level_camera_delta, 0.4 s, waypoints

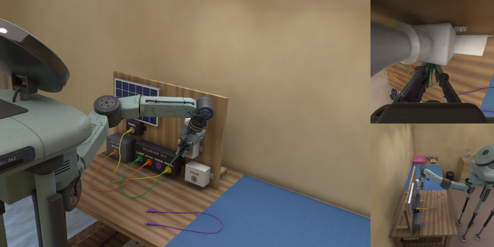R 29 639 1342, -29 91 31, 78 41 -48, 11. Base. Camera 809, 2 36 93, 100 -6 0

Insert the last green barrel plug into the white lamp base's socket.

R500500499500500500517 B500500500
